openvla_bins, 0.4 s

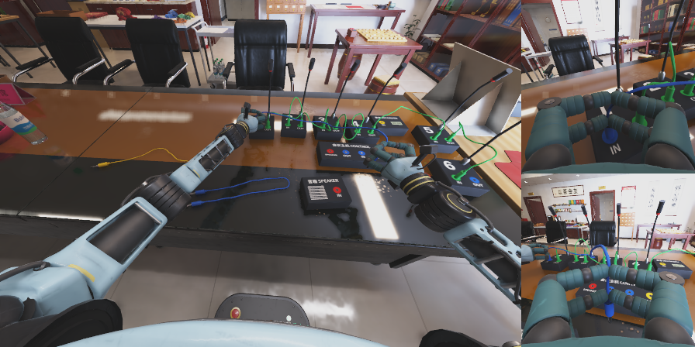R 346 -82 508, -15 -74 66, 99 -12 10, 0, tips 19 -5 109, 19 7 108, -19 8 109, -19 -8 109. L -15 -257 753, 39 -62 68, 91 38 -18, 0, tips 19 9 108, 19 -3 108, -19 -7 111, -19 6 111. Base. Head 4 50. Camera 511, 0 -64 -77

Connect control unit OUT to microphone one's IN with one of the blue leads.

128 128 127 128 128 128 0 128 128 128 128 128 128 128 128 128 128 128 128 128 130 131 128 128 128 0 128 128 128 128 128 128 128 128 128 128 128 128 128 128 128 128 128
